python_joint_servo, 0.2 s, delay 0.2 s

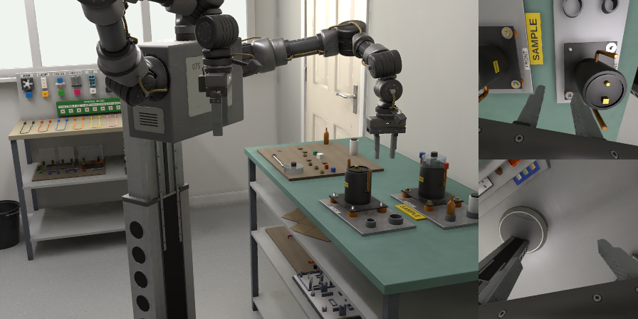R joints -28 139 49 131 -65 36 141, 390 -301 392, 0 0 -100, 50 -87 0, 110. L joints 104 41 -117 94 -72 10 87, 547 349 181, -1 0 -100, -81 -59 1, 39. Torso joints 833. Base. Camera 1131 -1298 666, -55 79 -28, 83 56 -3
right.servo_j([-0.496, 2.428, 0.861, 2.281, -1.141, 0.625, 2.469])
right.gripper.move(0.110)
left.servo_j([1.822, 0.719, -2.035, 1.636, -1.263, 0.176, 1.527])
left.gripper.move(0.039)
torso.move(0.833)
base.move(0.000, 0.000, 0.000)

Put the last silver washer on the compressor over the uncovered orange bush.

right.servo_j([-0.497, 2.429, 0.861, 2.281, -1.141, 0.625, 2.469])
left.servo_j([1.819, 0.733, -2.035, 1.608, -1.271, 0.172, 1.555])
